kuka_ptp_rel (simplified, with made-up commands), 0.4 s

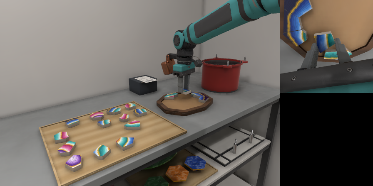R joints 15 -3 113 0 70 -21, 585 -143 64, 0 0 -100, -9 100 0, 37. Camera 23 556 359, 74 -58 -33, -63 -78 -4

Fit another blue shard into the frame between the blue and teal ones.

PTP_REL {A1 2.79, A2 2.74, A3 -2.16, A4 -0.16, A5 -0.95, A6 -20.45}
GRIP(0.0)
